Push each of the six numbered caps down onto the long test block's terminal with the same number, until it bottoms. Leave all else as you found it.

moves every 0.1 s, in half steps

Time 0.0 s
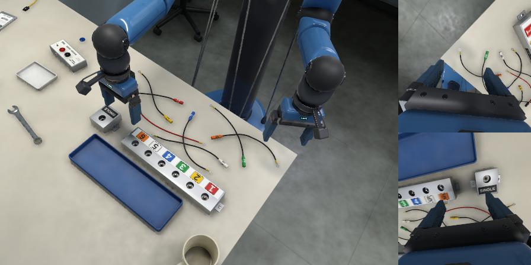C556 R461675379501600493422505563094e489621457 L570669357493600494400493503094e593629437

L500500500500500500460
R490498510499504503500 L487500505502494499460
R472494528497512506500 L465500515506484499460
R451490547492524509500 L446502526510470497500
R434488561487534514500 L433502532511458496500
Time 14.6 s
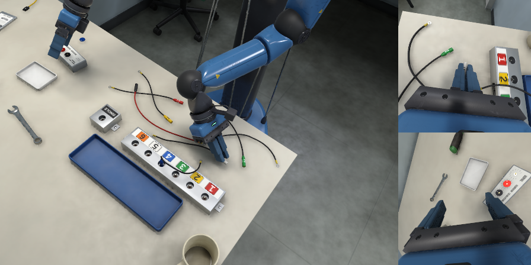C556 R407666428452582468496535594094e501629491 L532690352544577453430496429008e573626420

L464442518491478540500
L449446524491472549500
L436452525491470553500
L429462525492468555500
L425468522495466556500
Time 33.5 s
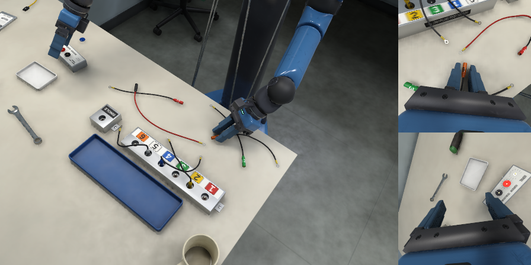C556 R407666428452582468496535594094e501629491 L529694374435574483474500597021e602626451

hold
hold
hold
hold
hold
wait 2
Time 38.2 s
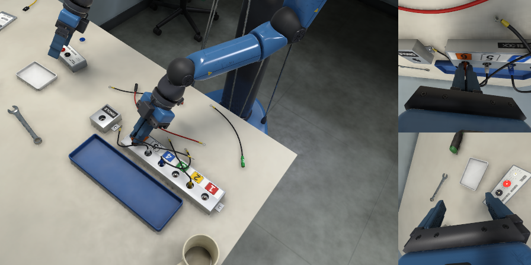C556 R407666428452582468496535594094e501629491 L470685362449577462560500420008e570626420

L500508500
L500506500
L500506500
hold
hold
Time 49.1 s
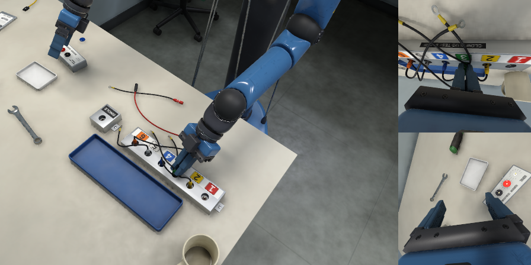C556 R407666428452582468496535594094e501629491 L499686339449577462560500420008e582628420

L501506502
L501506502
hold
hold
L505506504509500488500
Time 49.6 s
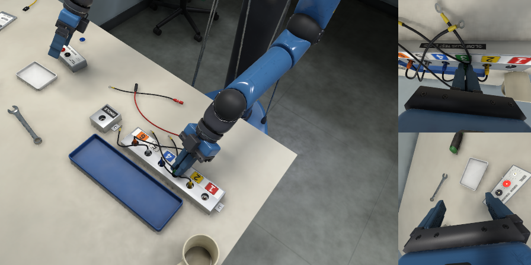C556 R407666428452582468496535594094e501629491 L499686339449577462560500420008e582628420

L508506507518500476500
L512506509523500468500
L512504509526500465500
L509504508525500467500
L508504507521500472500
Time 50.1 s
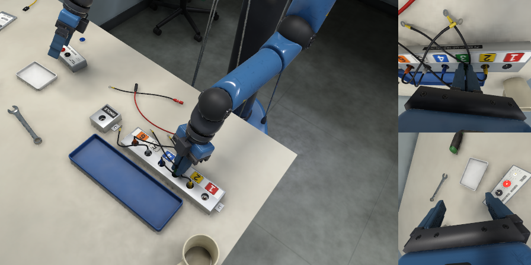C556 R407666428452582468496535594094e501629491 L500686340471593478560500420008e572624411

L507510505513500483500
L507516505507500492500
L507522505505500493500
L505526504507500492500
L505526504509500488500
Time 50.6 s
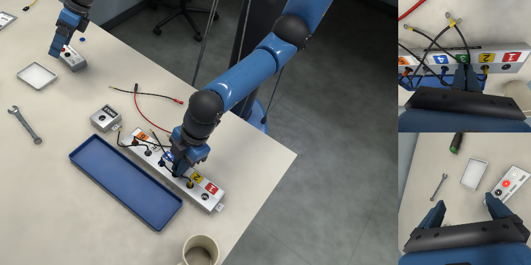C556 R407666428452582467496535594094e501629491 L501686340478596483560500420008e568622406

L505524504511500487500
hold
hold
hold
L505510504505500497510
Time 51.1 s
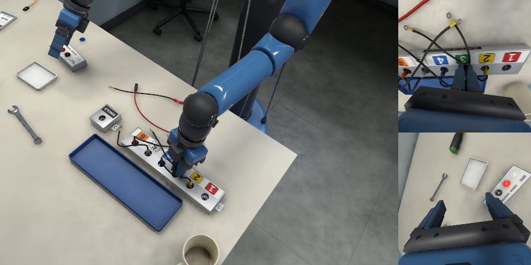C556 R407666428452582467496535594094e501629491 L500687340483598486560499420008e566621404

L505502504505500497513
L505500504
hold
hold
L504496502499500498512
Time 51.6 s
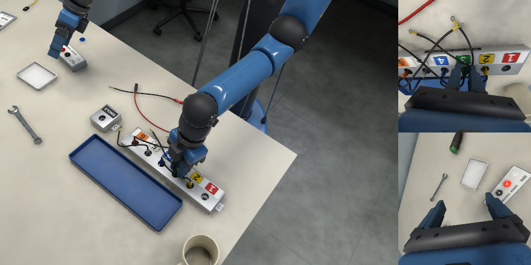C556 R407666428452582468496535594094e501629491 L501687340484598488560500420021e566621404

L506476506500504496500
L509456516497510490500
L508450534493526476500
L505454557492540461500
L498464584493548456500
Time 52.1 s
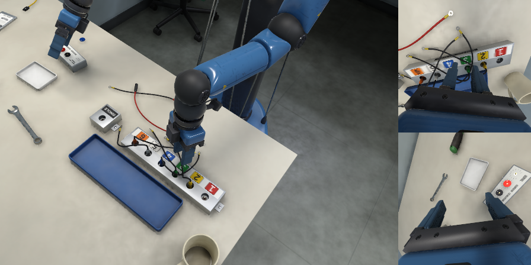C556 R407666427452582468496535594094e501629491 L503678346496599486547490412033e564621408

L492474606496548454500
L486486616499544454500
L479496620502538460500
L477506621504534463500
L476514620506532467500
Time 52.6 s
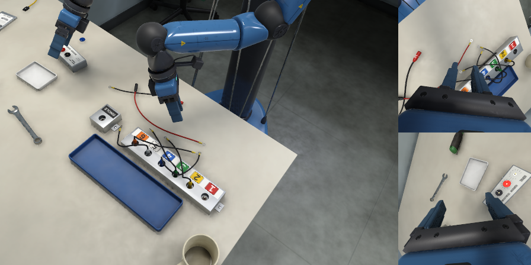C556 R407666428452582468496535594094e501629491 L498674379531593479497479402033e556620418

L476522620505532472500
L477526612505532476500
L481526587509524472500
L486526561512518465500
L491528544511516471500
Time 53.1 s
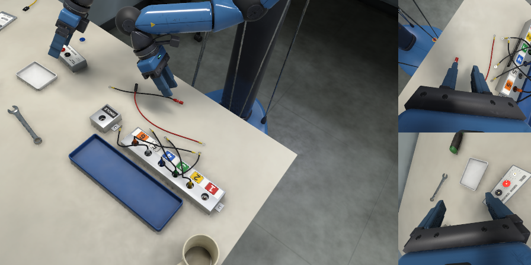C556 R407666428452582468496535594094e501629491 L493680406551582475468491406033e540613427

L495532535509514479500
L498530524506508487500
L501524511504504495500
L502514503
L501506502
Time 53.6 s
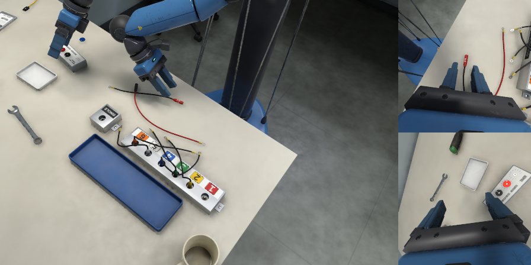C556 R407666428452582468496535594094e501629491 L492687411558577474460500408033e528603429

hold
L500500500
hold
L502500499502500499488
L512506493
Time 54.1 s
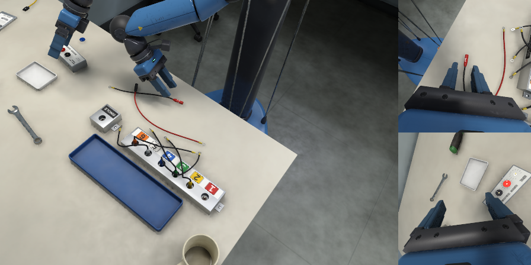C556 R407666428452582468496535594094e501629491 L492688411558578475460500408033e528603429

L524516486500502500500
L530522483
L526522485
L517518490
L507514496
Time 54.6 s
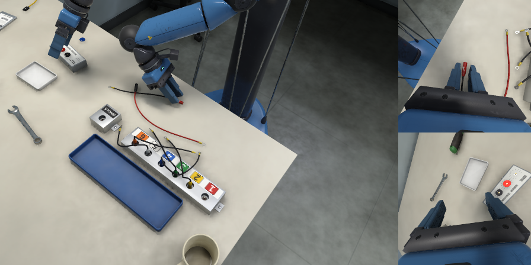C556 R407666428452582468496535594094e501629491 L499693408558578475459500409021e534608427

L500508500
L500504500
hold
hold
L500502500500502500479
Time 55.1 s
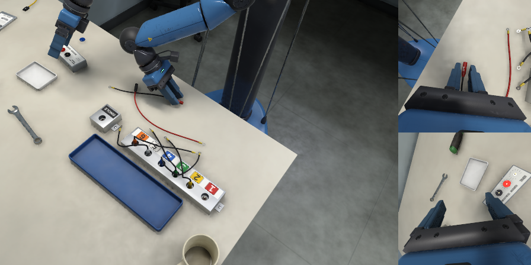C556 R407666428452582468496535594094e501629491 L499694407558578474459500409021e533607427

hold
L500502500500500500500
hold
hold
hold
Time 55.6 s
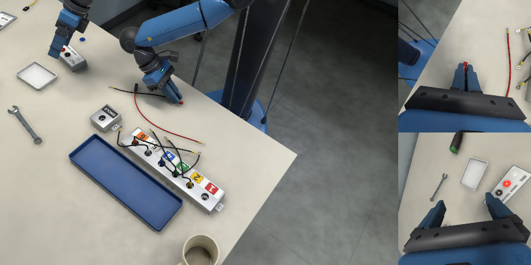C556 R407666428452582468496535594094e501629491 L499694407558577474459500409008e533607427

L503502501
hold
hold
L502496499499500503500
L502490499
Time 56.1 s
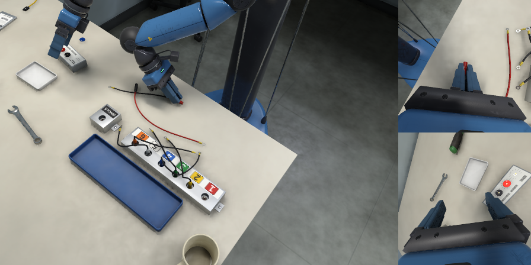C556 R407666428452582468496535594094e501629491 L499694407557578474459500409008e535609427

L500482500499500505500
L498474501497500511500
L498466501495500515500
L497458499495500519500
L493448500493500527500
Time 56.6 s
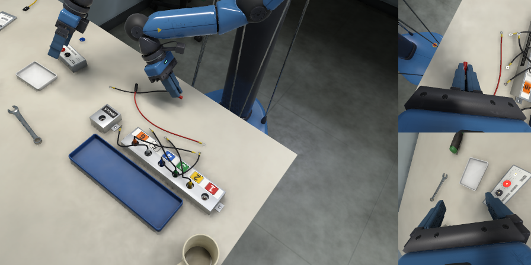C556 R407666428452582468496535594094e501629491 L498686407547583471459492409008e548617429

L490438499490500535500
L479418496490500543500
L466400497488500548500
L459400496488500544500
L458410494492500534500
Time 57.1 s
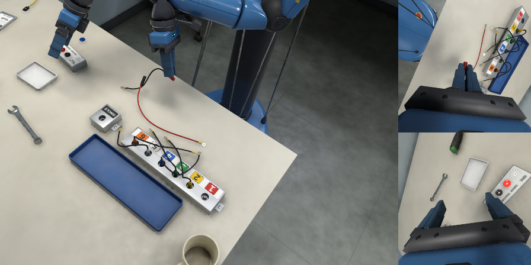C556 R407666428452582468496535594094e501629491 L492665407514592464466470411008e563624431

L460428495496500525500
L466446497497500518500
L478470499496500509500
L493488500
hold
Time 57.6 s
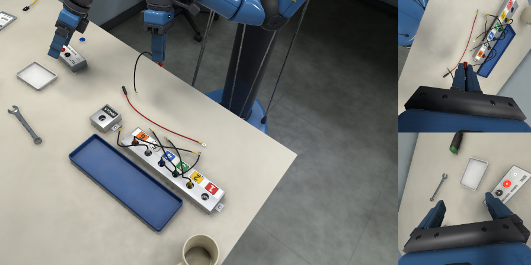C556 R407666428452582468496535594094e501629491 L484650406498591460472461412008e560623431

hold
hold
hold
hold
hold
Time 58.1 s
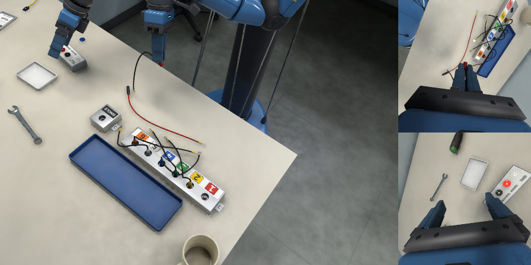C556 R407666428452582468496535594094e501629491 L484650406498591460472461412008e561623431

hold
hold
hold
hold
hold
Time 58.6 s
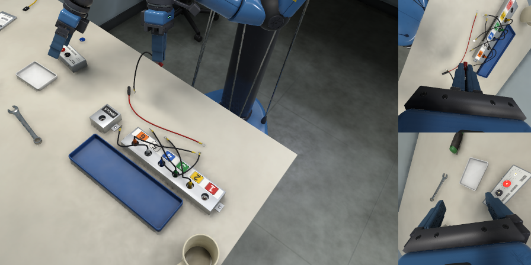C556 R407666428452582468496535594094e501629491 L484650406498591460472461412008e561623431

hold
hold
L519500485500496504500
L538500466500494507500
L554502446498486513500
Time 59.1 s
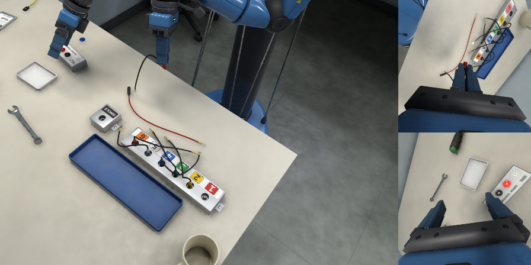C556 R407666428452582468496535594094e501629491 L487651404497591460475460412008e565625430

L563506429497478518500
L566512418499476522500
L565518412498474524500
L560520408498474524500
L557522407498474524500
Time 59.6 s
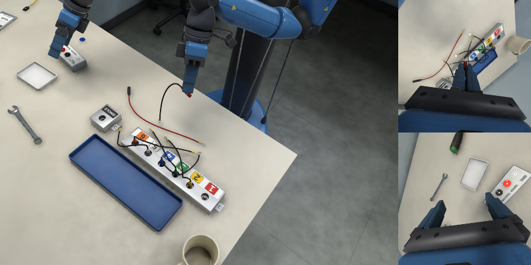C556 R407666428452582468496535594094e501629491 L506654380487589457505457410008e585629429

L552524406499474526500
L547526401500474528500
L542530400500472528500
L536532399503472529500
L528536396504470532500
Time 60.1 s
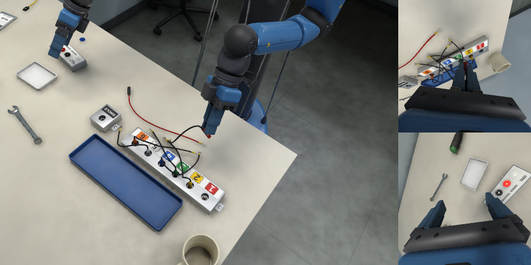C556 R407666428452582468496535594094e501629491 L519662352476585453539464415008e592629431

L519538397504468535500
L509544403506464538500
L498550409509462543500
L492550429508466542500
L487546452507474533500
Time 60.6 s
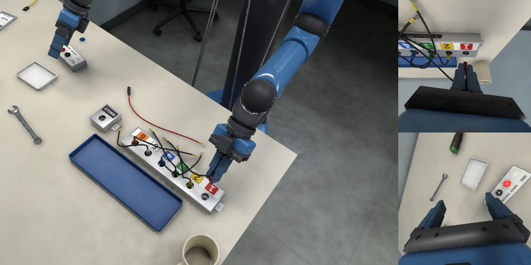C556 R407666428452582468496535594094e501629491 L521675327462577448573491433008e587628425

L487540473505484520500
L489532485503492510500
L493518495
hold
hold
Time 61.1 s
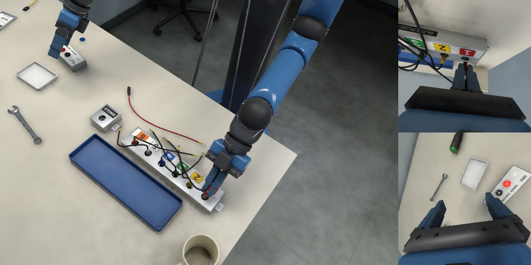C556 R407666428452582468496535594094e501629491 L519682323459574447579500439008e586628421

hold
L499506503
L497512502
L497512502
L500508500
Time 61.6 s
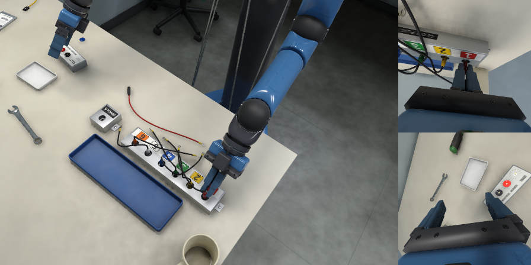C556 R407666428452582468496535594094e501629491 L519684323459574447579500439008e585628421

L500508500
L500506500
L501506502
L501508502
hold
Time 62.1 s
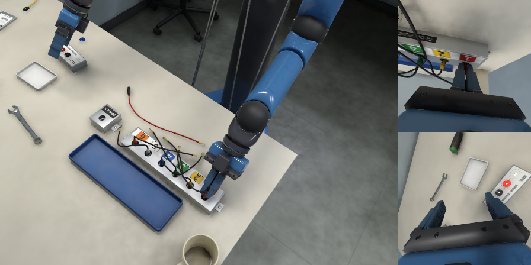C556 R407666428452582468496535594094e501629491 L519685323459574447579500439008e585628421

hold
hold
L503506505513500490500
L507506508526500481500
L508506509535500473500
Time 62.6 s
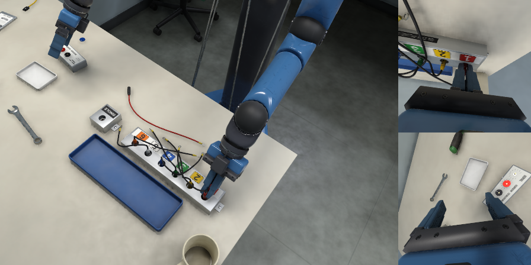C556 R407666428452582468496535594094e501629491 L519686324464581453579500439008e583627418

L509504511538500469500
L509502511534500471500
L505502509529500479500
L504508507518500487500
L504516507509500492500
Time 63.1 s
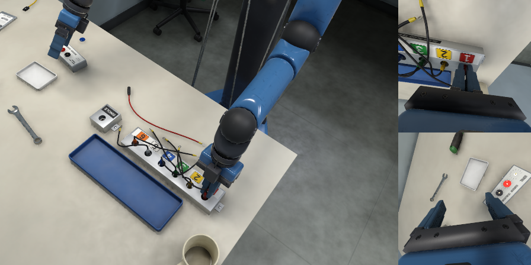C556 R407666428452582468496535594094e501629491 L520686325482596477579500439008e574623405

L506522506506500494500
L506526506509500495500
L503526505513500490500
L503526505515500489500
L503524505512502493500
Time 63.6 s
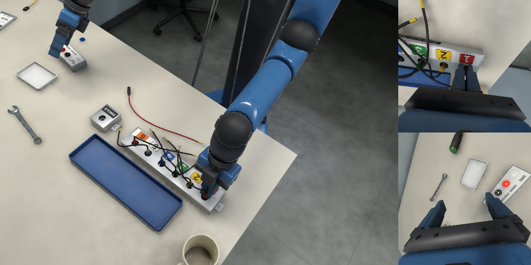C556 R407666428452582467496535594094e501629491 L520687325487598483579500439008e572621401

hold
hold
hold
L503510505503500498510
L503502505503500498512
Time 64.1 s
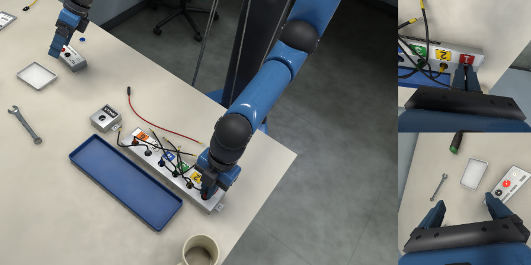C556 R407666428452582468496535594094e501629491 L520687325487598484579500438010e571621400

L503500505
hold
hold
L501494502500500500512
L505478504498500501500
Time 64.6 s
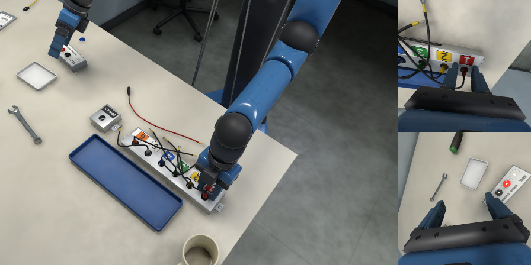C556 R407666428452582468496535594094e501629491 L520686326488598485579500438032e571621400

L510458510495500503500
L517446522486500508500
L525440536477500513500
L539444556473500518500
L550452571473500518500
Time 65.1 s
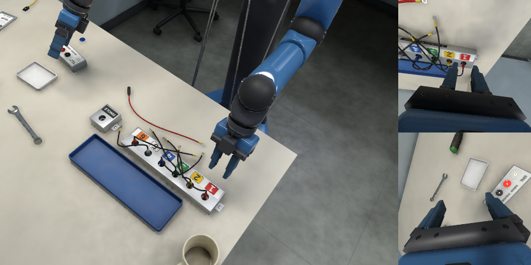C556 R407666428452582468496535594094e501629491 L528671336477592467579498439032e583627418

L553464576477500516500
L550478571480500514500
L540488558484498509500
L529494543491500505500
L514498524497500502500
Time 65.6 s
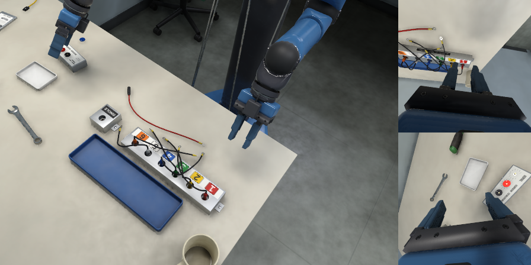C556 R407666428452582468496535594094e501629491 L539666352470584455579496439032e600628443

L504500507
hold
hold
hold
hold
hold
